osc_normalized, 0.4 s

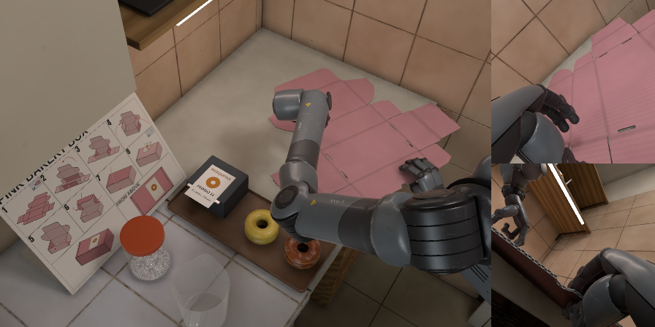R 425 -185 897, 93 -8 -37, 36 -4 93, 0, tips 17 40 122, 24 55 123, 6 56 124, -13 55 121. L 628 -4 961, 5 -4 -100, -34 94 -6, 53, tips 16 -11 124, 27 -81 125, 6 -80 125, -13 -40 67. Base. Camera -93 639 1995, 54 -32 -78, -51 -86 1

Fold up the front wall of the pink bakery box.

[0.000, 0.000, 0.000, 0.000, 0.000, 0.000, 1.00, 0.000, 0.000, 0.000, 0.000, 0.000, 0.000, 0.000, 0.000, 0.000, 0.000, 0.000, 0.000, 0.140, 0.121, 0.018, 0.039, -0.011, -0.151, 0.22, 0.000, -0.039, 0.000, -0.007, 0.050, 0.000, 0.000, 0.038, 0.000, 0.000, 0.000, 0.000, 0.000, 0.000, 0.000]
